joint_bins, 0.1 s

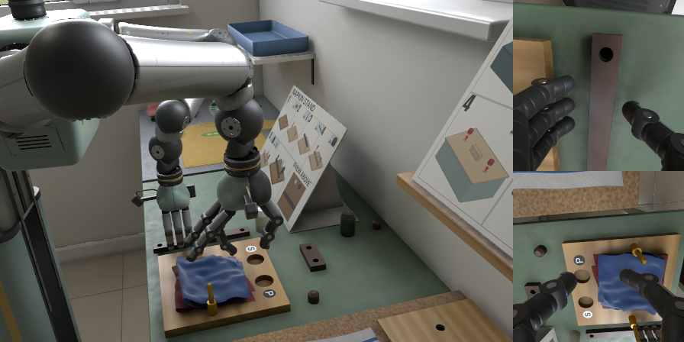R joints 121 58 -123 126 -76 9 -32, 422 -297 189, 0 0 -100, -99 -11 0, 41, tips 0 -30 145, 23 102 129, 0 28 147, -23 102 129. L joints 85 7 -116 127 -67 -22 123, 272 2 31, 1 -8 -100, -11 99 -8, 46, tips 0 33 145, 23 -31 147, 0 -31 147, -23 -31 147. Torso joints 741. Base. Camera 377 -990 662, 9 90 -43, 99 -12 -6

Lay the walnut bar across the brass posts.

128 130 128 128 128 127 129 83 128 128 128 128 128 128 128 128 128 128 128 128 128 128 128 128 128 128 128 93 128 128 128 128 128 128 128 128 128 128 128 128 128 128 128 128
